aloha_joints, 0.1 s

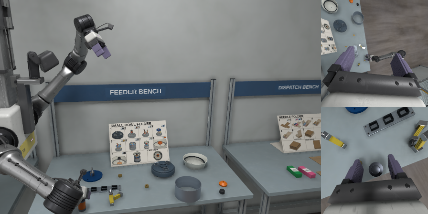R joints 75 38 -125 127 10 -29 -125, 328 -40 85, 17 69 -71, 97 -23 0, 64. L joints 134 18 -71 71 105 -99 52, 470 45 803, 50 -32 -80, -27 -94 20, 94. Torso joints 452. Base. Camera 531 -1229 922, 16 94 -29, 99 -17 2
[2.346, 0.322, -1.246, 1.240, 1.831, -1.734, 0.901, 1.00, 1.315, 0.659, -2.187, 2.223, 0.181, -0.507, -2.174, 0.68, 0.452, 0.000, 0.000, 0.000]

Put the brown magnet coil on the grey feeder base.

[2.346, 0.322, -1.246, 1.239, 1.831, -1.734, 0.901, 1.00, 1.254, 0.651, -2.179, 2.167, 0.137, -0.484, -2.173, 0.68, 0.452, 0.000, 0.000, 0.000]
